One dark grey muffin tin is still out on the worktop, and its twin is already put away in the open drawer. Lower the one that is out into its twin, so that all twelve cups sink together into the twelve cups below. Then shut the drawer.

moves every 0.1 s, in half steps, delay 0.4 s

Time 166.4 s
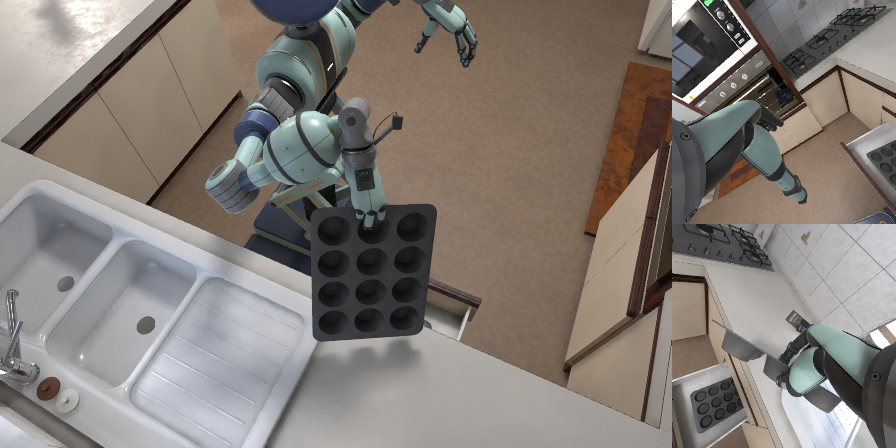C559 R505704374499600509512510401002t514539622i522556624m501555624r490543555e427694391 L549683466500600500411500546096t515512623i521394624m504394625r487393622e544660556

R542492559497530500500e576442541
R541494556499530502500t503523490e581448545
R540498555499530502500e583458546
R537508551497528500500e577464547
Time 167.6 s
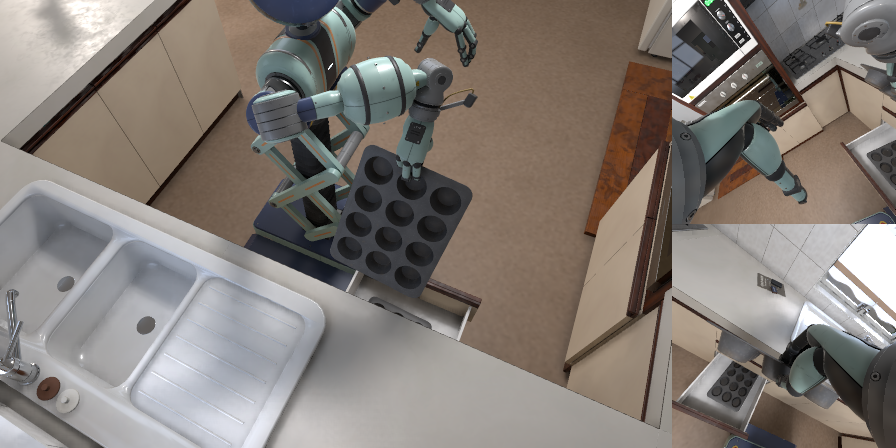C559 R530713405504600509452510413002t514539622i523555624m506556625r490543555e455667410 L549683467500600500411500546096t515512623i521394624m504394625r487393622e544660556

R490584490
R491578491
R492566494
R493550495
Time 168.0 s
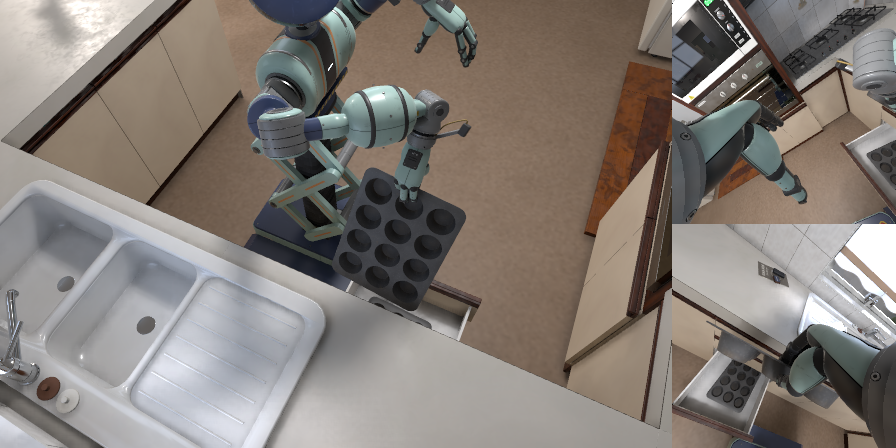C559 R530733403505600508451509413002t514539622i523555624m506556625r490543555e456674405 L549683466500600500411500546096t515512623i521394624m504394625r487393622e544660556

R492534497
R493516500t504522491m499482488e527508504
R494502501e527502507
Re527502507
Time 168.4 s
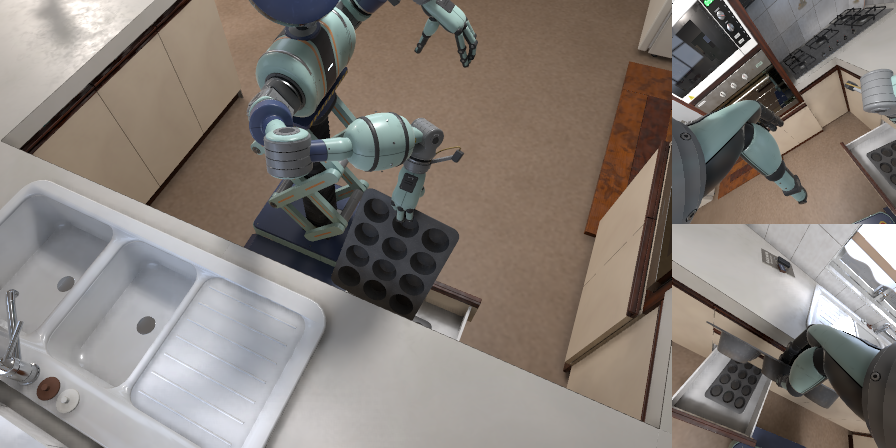C559 R529751401504600509451510414002t514539622i523555624m506556625r490543555e458682400 L549683466500600500411500546096t515512623i521394624m504394625r487393622e544660556

hold
R497494500496500502500
hold
hold
